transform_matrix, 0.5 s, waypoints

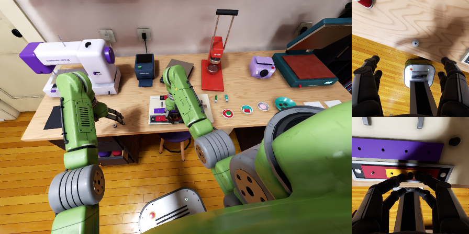R 480 -180 41, -13 4 -99, -26 -97 0, 18, tips 18 -17 146, 18 17 146, -18 17 147, -18 -17 147. L 535 146 95, 0 0 -100, 0 -100 0, 126, tips 18 74 147, 18 -74 147, -18 -74 147, -18 74 147. Camera 99 -26 680, 51 -21 -84, -37 -93 0
right matrix: 0.958 -0.255 -0.132 0.480 -0.252 -0.967 0.037 -0.180 -0.137 -0.002 -0.991 0.041; gripper: 0.018; thumb: 0.018 -0.017 0.146; index: 0.018 0.017 0.146; middle: -0.018 0.017 0.147; ring: -0.018 -0.017 0.147
left matrix: 1.000 0.000 -0.002 0.535 0.000 -1.000 0.001 0.146 -0.002 -0.001 -1.000 0.095; gripper: 0.126; thumb: 0.018 0.074 0.147; index: 0.018 -0.074 0.147; middle: -0.018 -0.074 0.147; ring: -0.018 0.074 0.147

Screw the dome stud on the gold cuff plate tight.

right matrix: 0.954 -0.268 -0.133 0.480 -0.265 -0.963 0.038 -0.180 -0.138 -0.001 -0.990 0.042; gripper: 0.010; thumb: 0.018 -0.013 0.146; index: 0.018 0.012 0.146; middle: -0.018 0.012 0.147; ring: -0.018 -0.012 0.147
